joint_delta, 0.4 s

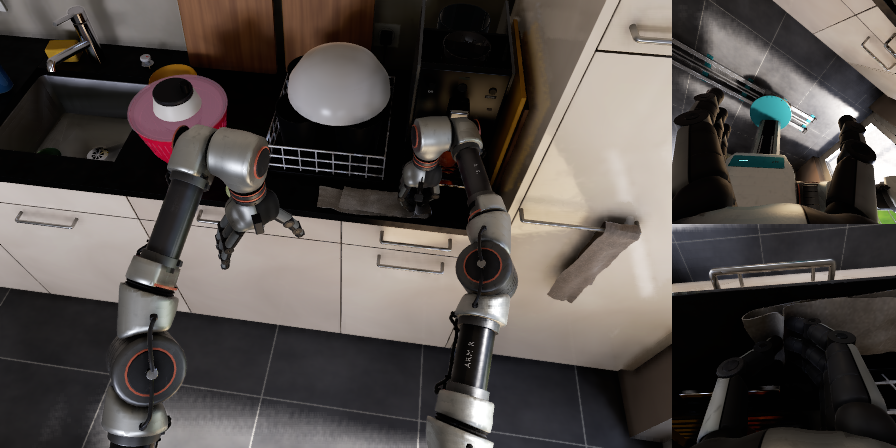R joints 113 39 -125 31 -64 95 105, 685 -510 924, 1 0 -100, 46 89 1, 0, tips 0 -10 145, 23 12 146, 0 8 142, -23 11 146. L joints 128 -18 -108 18 -51 115 -51, 549 -94 1139, 0 0 -100, 0 -100 0, 126, tips 0 76 145, 23 -74 147, 0 -74 147, -23 -74 147. Torso joints 491. Base. Camera 15 -62 1917, 55 -19 -81, -33 -94 -1

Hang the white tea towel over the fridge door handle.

R538506502528476506429500t500504499i500500501m500488495r500500501 L502505502510500497504500 B500500500
